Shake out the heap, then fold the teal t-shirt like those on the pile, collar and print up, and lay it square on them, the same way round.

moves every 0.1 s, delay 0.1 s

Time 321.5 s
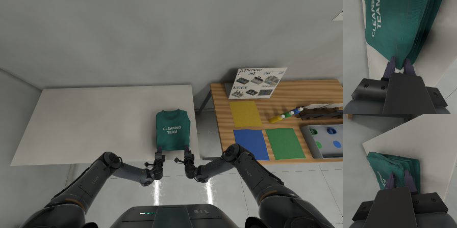C568 R526737271498567575502575433026e573632250 L473737270499567575502575434026e423636243

B493500500
B478500500
L500500497 B464500500
B459500500
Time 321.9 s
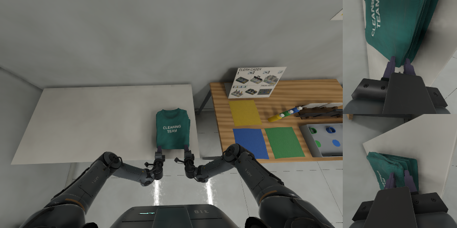C568 R526737272498566575502575434026e573632252 L473737271499566575502575434026e423636245

B463500500
B477500500
hold
hold
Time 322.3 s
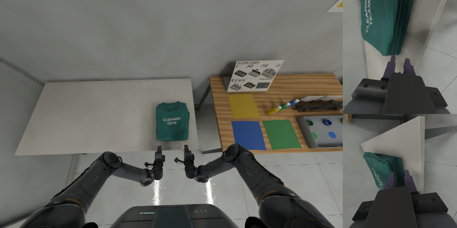C569 R526737271498567574502574433026e573632251 L473737269499567575502575433026e423635244

hold
hold
hold
hold
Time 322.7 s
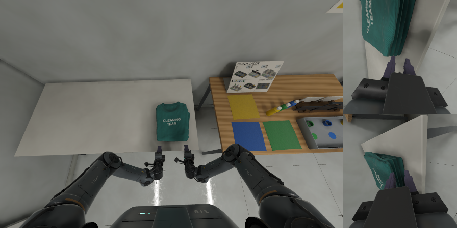C568 R526737271498567575502575433026e573632250 L473737270499566575502575434026e423635243

R501491503499502502500 L499491503499500500500e492497503
R501481506498505505500 L498482505497500500500e482493506
R502472511498508508500 L495473509495500500500e473489508
R503466513497510511500 L494467510494500500500e467486507
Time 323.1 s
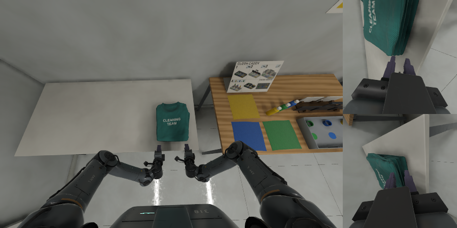C568 R527732273499568573494573432026e575630253 L473732272499569572502572431026e419634245

R504468513496511511500 L494469509494500500500e467487504
R505474514496512510500 L495474509494500499500e471487503
R506479513496512510500 L494479507495500499500
R506482513496512510500 L493482508496500498500
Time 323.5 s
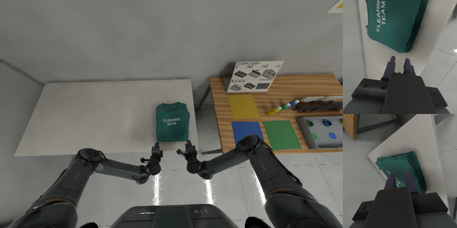C568 R529719279500572569471566431026e586622259 L470719275499575566502566425026e405628247

R507483514495513509500 L494484506496500498500
R507484514495513508500 L492485506496499498500
R508485514495512509500 L492486506496499498500
R507487514495512509500 L492487505496500498500
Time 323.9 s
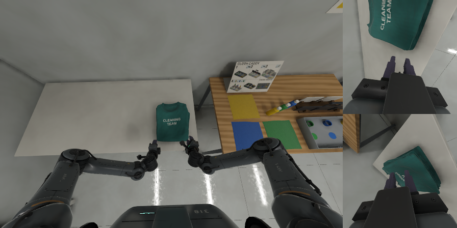C568 R532711285503577564449556434026e598618255 L467712278501579561505561421026e395623247

R508487514495513509500 L493488505496500498500
R508487514495513509500 L492489505496500498500
R509488514495512509500 L492489504495500498500
R508489514496512509500 L492490504495499498500
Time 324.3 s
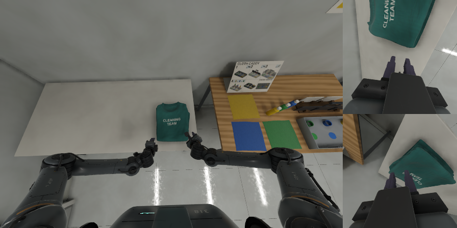C568 R535705291503582557430543443026e609617245 L464706280503583556506555417026e385619242

R508490513496513508500 L492491504496499498500
R508491512495513508500 L492491504496500498500
R508492512495512509500 L492491504496500498500
R507493511495512509500 L492492503496500498500
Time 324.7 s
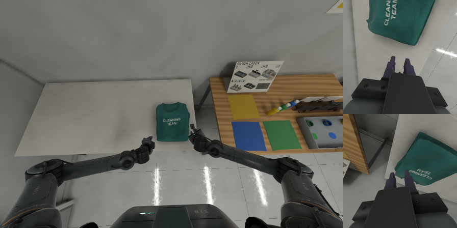C568 R539701296503586550416529455026e613619235 L460702282505587550508549413026e379616236

R507493510495513509500 L494492503496500497500
R506494509495513508500 L492493503496499498500
R506495507495513508500 L493493503496499499500
R506495506494513507500 L494493503496500499500
